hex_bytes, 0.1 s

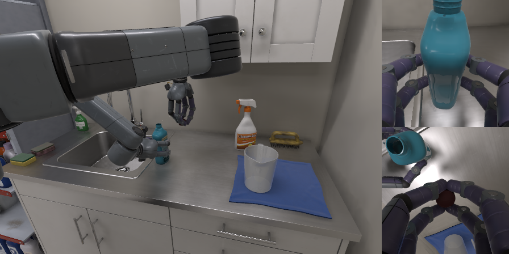R -52 338 861, -1 100 8, 66 -6 75, 0, tips 23 -5 176, 22 11 175, -22 9 176, -22 -9 175. L -161 459 860, 36 38 85, 92 0 -39, 47, tips 22 33 175, 22 -33 175, -22 -34 175, -22 33 175. Camera 548, -2 40 92, 100 4 0

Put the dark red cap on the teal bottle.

86776A77980B810753FFF800800800800800800800800800800800800800800800800800800C9F800800800800800800800800800800800800
